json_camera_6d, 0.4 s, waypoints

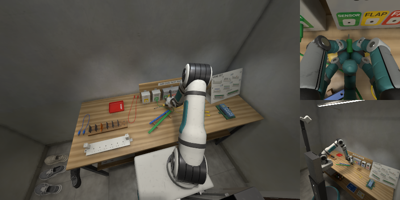R 184 18 1071, -13 0 99, 70 71 9, 20, tips 0 -23 147, 19 -6 147, 4 9 145, 12 -17 94, -9 -1 145. Base. Head -14 49. Camera 878, 0 -66 -75
{"arm": {"position": [0.184, 0.018, 1.071], "rotation": [0.706, -0.702, 0.089, 0.696, 0.712, 0.093], "gripper": 0.020, "thumb": [0.000, -0.023, 0.147], "index": [0.019, -0.006, 0.147], "middle": [0.004, 0.009, 0.145], "ring": [0.012, -0.017, 0.094], "little": [-0.009, -0.001, 0.145]}, "base": [0.000, 0.000, 0.000], "head": [-0.243, 0.850]}

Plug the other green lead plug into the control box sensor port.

{"arm": {"position": [0.181, 0.007, 1.078], "rotation": [0.732, -0.681, 0.019, 0.668, 0.722, 0.178], "gripper": 0.016, "thumb": [0.000, -0.023, 0.147], "index": [0.019, -0.007, 0.147], "middle": [-0.002, 0.004, 0.141], "ring": [0.012, -0.017, 0.093], "little": [-0.003, 0.003, 0.141]}, "base": [0.000, 0.000, 0.000], "head": [-0.242, 0.850]}
